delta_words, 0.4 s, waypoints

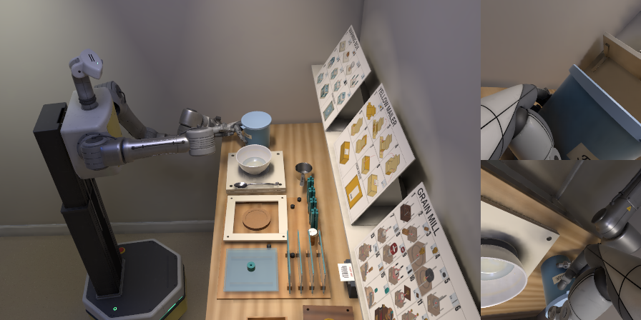R -117 1243 1748, 98 19 10, -21 81 55, 16, tips 15 28 134, 16 74 135, 7 47 81, -11 44 72. L -14 1369 1894, 77 23 -60, -62 0 -79, 104, tips 9 13 131, 25 -123 128, 7 -122 130, -11 -119 128. Base. Camera 1432, -4 63 78, 100 6 0

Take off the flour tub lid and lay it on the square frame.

R left 2 down 29 away 41 tipnear 16 ccw 17 tipright 12 close 1t500501500i500500500m500500500r500500500 L right 0 tipaway 0t495471502i499518505m499514503r501509503 B500500500
